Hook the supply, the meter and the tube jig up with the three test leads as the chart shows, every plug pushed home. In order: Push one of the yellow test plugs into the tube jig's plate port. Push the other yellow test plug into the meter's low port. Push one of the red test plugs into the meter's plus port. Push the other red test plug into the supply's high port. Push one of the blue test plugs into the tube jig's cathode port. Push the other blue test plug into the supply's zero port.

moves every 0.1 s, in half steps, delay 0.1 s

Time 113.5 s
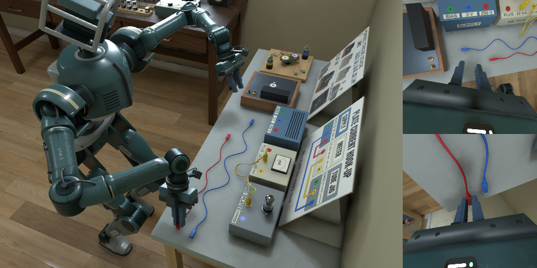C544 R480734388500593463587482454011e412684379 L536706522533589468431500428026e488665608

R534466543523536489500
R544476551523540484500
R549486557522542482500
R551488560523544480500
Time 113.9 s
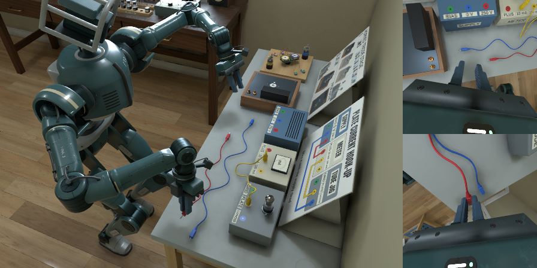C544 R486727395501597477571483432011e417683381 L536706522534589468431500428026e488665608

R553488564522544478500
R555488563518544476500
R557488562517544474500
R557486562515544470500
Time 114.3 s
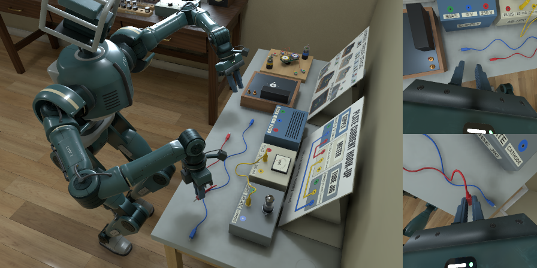C544 R498724408512599490543486411011e424685385 L536706522534589468431500428026e488665608

R558486564514542469500
R557486566510540466500
R558486568508540465500
R559484570506540462500
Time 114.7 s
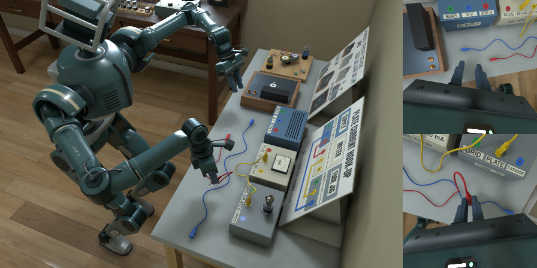C544 R510721421531595493511489401011e430687389 L536706522534589468431500428026e488665608

R558484573503538461500
R558484573500536461500
R556484576499534459500
R555484579495534456500
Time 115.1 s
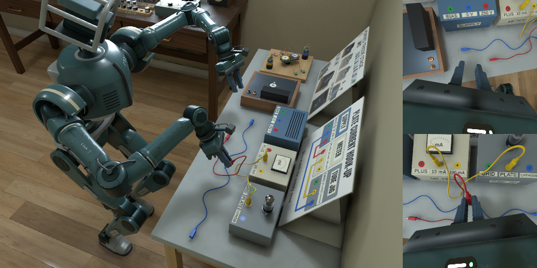C544 R523718436553583483482492402011e439689397 L536706522534589468431500428026e488665608

R554484582491532457500
R553484583488530456500e558490589
R547490572488528459500e554472589
R541498559487528461500e546470591
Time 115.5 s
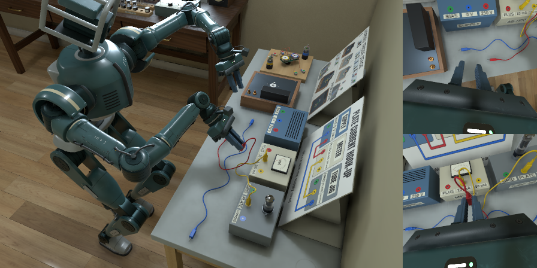C544 R535715452570563465458496409011e452690413 L536706522534589468431500428026e488665608

R532510539486526469500e534478582
R523514524490520476500e522488566
R512512509495512487500e509496536
Re503498512
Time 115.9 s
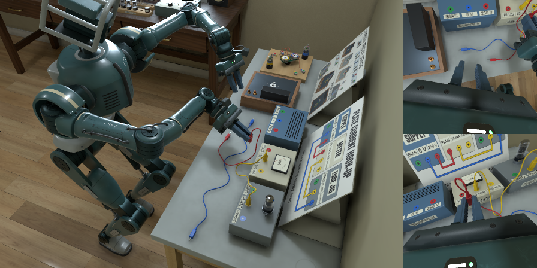C544 R542716461574541447442500419011e459685430 L536706522533589468431500428026e488665608

hold
hold
R511500498
R523502496e503490510
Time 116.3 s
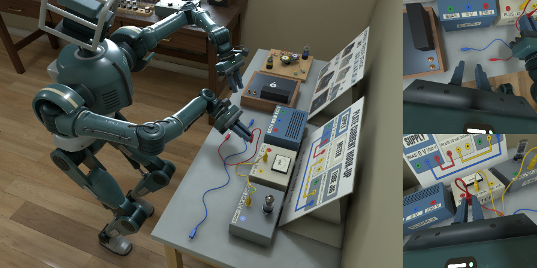C544 R543717462574540445440500420011e460685432 L536706522533589468431500428026e488665608

R538504494e508480521
R549506492e507476528
R552506493e506478534
R547506493497498499500e508486537
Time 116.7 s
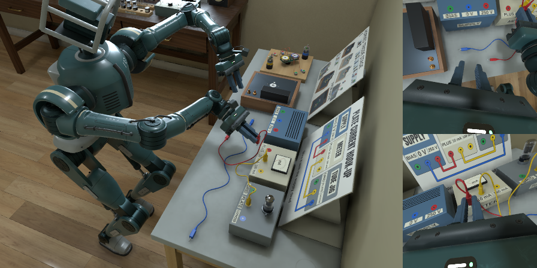C544 R550717460574540445440500420011e461682436 L536706522533589468431500428026e488666608

R537510497e506496534
R527508498e502496524
R513502499
hold
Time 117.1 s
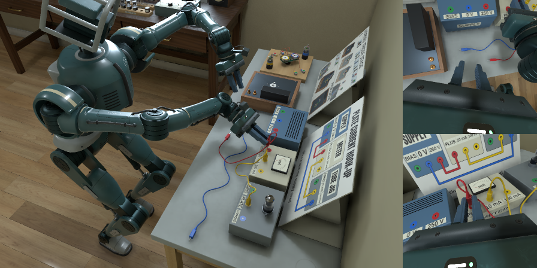C544 R558718459574539445441499420011e462680443 L536705522534589468431500428026e488665608

hold
R500500500
hold
R502504499
R503508498
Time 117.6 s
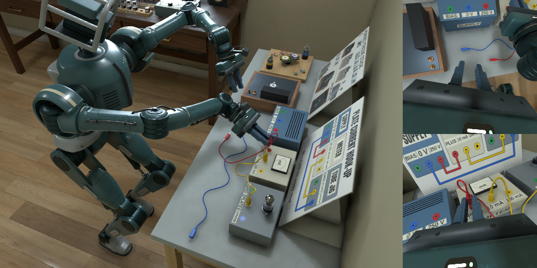C544 R559719459574539445441499419011e462680444 L536706522533589468431500428026e488665608

R505510497
R503510498501500502500
R502510499
R500512500
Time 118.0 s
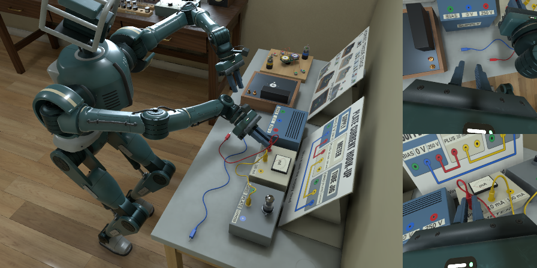C544 R560721458574540445441499420011e462681444 L536706522533589468431500428026e488665608

R500512500
R499514503503500501500
R499516503
R498518504502500503500
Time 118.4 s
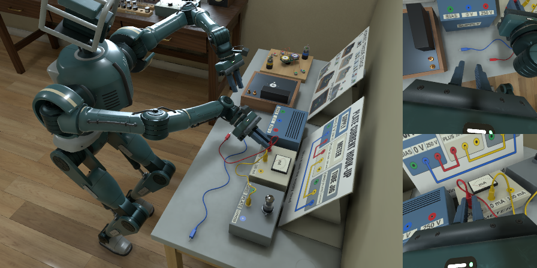C544 R560722458574539445440500420011e462682445 L535706522534589468431500428026e488665608

R498518504
R498522504
R496524505
R496528505506498506500
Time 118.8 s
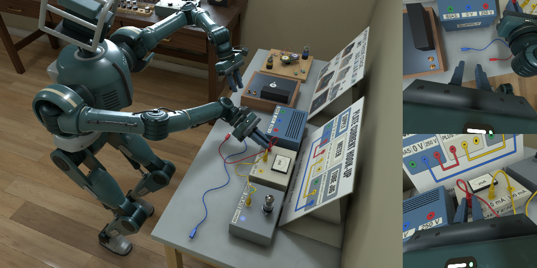C544 R560723458574538445440500420011e462683445 L535706522534589468431500428026e488665608

R494530506
R494528506504500507500
R494532506
R502502499500500500500
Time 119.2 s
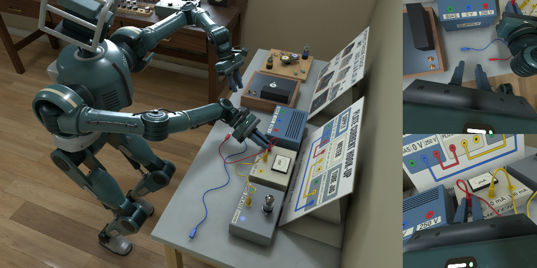C544 R560724458574538445440500420011e462684445 L535705522534589468431500428026e488665608

hold
hold
hold
hold
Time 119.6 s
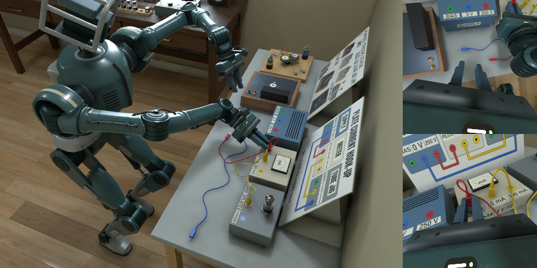C544 R560724458575538445441500420011e462683445 L535706522534589468431500428026e488665608

hold
R502502499500500500515
hold
hold
hold
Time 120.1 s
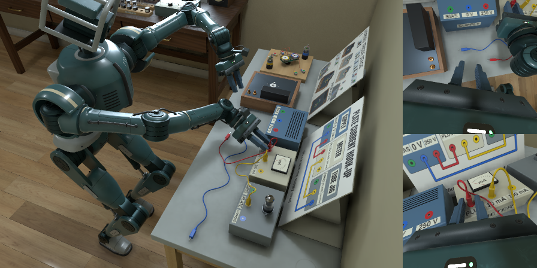C544 R560724458574538445441500420026e462684445 L536706522533589468431500428026e488665608

L500500500500500500540
R496498505 L498502497501504502500
R489494509 L496506493504508502500
R477488511501498502500 L491510484509514504500
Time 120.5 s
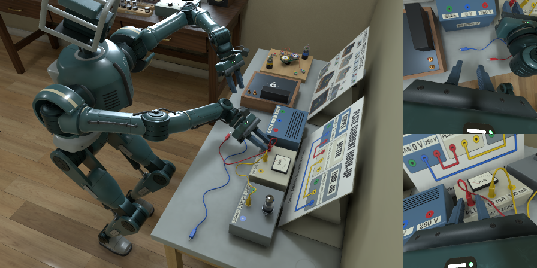C544 R559724459575538445441500420026e462683445 L535706521532589468430500429039e488665607

R466484513502498503500 L487514478516522507500
R457484502502492508500 L484518468519532510500
R451488487502486515540 L481522463525538511500
R450494457502478524500 L479522459527542510500
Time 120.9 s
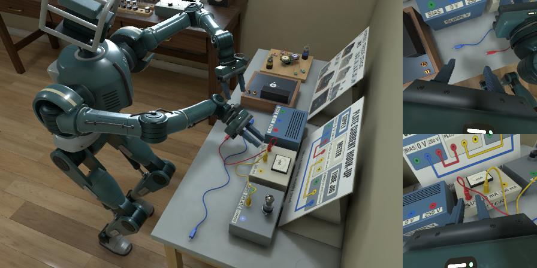C544 R551721460575541449444499417027e462680439 L532709516522594473418503443066e492663601

R448502435504470530500 L479522459527542507500
R447504417503464533500 L480522461528542505500
R446506411501462537500 L481522460530542504500
R445506409497462539500e428462396 L481522460531542501500
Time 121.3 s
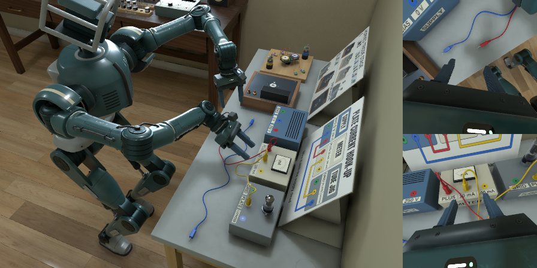C544 R540722447574559466465491407063e454673415 L528714508511599488404508472066e500661588

R445508409494462538500e426464413 L483522459531542498500e522482418
R443506410491462536500e425470423 L483522459529542495500
R441506410488462535500e428474436 L485520458528540493500
R439506411485462534500 L486522460529540490500
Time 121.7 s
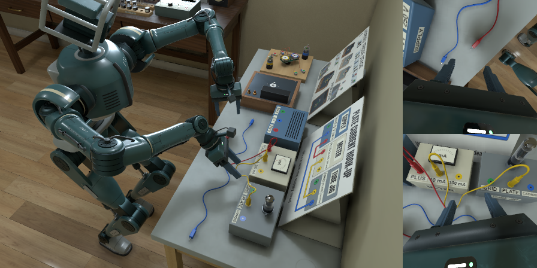C544 R527723429563576482495481402066e438666396 L524718499513599507401512505066e504658571

R438506409482462533500 L488520459528540488500
R439504411481462532500 L490526462525538488500
R443502413478464529500 L495534471521534488500
R450504425479470524500 L499544482516530488500
